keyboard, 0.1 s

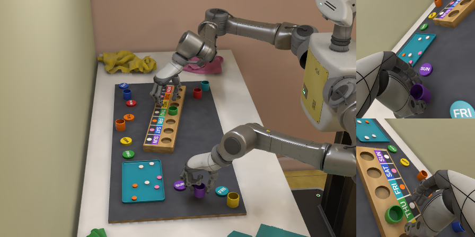R -39 927 1575, 0 100 0, -88 0 -48, 44, tips 14 21 134, 26 81 136, 7 81 135, -11 43 70. L 68 954 1104, 0 100 0, 94 0 -34, 29, tips 15 -27 134, 26 -73 135, 7 -72 135, -11 -43 67. Base. Camera 1015, 0 54 84, 100 0 0

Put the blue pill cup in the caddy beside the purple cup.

R> a14 r1 w11 L> a7 r1 w18 x15
